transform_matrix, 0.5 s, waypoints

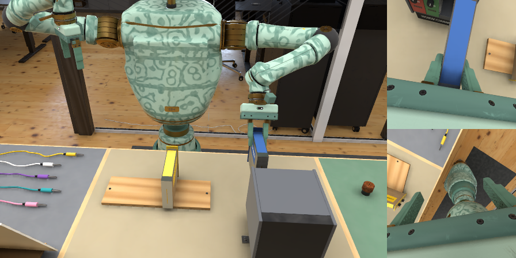R 298 -305 354, 0 -1 -100, -76 -64 0, 110. L 469 301 165, 58 -1 -81, -2 -100 0, 32. Base. Camera 1268 129 757, -82 -3 -56, -4 100 1
right matrix: 0.644 -0.765 0.004 0.298 -0.765 -0.644 -0.006 -0.305 0.007 0.001 -1.000 0.354; gripper: 0.110
left matrix: 0.813 -0.017 0.583 0.469 -0.015 -1.000 -0.009 0.301 0.583 -0.001 -0.813 0.165; gripper: 0.032
base: 0.000 0.000 0.000

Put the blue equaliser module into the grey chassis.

right matrix: 0.644 -0.765 0.004 0.298 -0.765 -0.644 -0.007 -0.306 0.008 0.001 -1.000 0.354
left matrix: 0.810 -0.013 0.587 0.469 -0.013 -1.000 -0.004 0.332 0.587 -0.005 -0.810 0.141; gripper: 0.022
base: 0.000 0.000 -0.001
